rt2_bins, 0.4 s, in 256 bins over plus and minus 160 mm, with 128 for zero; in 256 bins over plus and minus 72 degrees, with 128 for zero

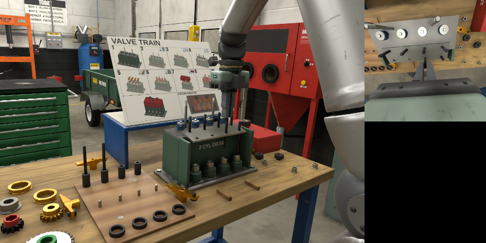R 506 -174 191, -1 0 -100, 1 -100 0, 7. Base. Camera -55 367 366, 80 -54 -26, -55 -83 4

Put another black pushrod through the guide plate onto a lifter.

0 128 128 103 128 128 128 255 128 128 128
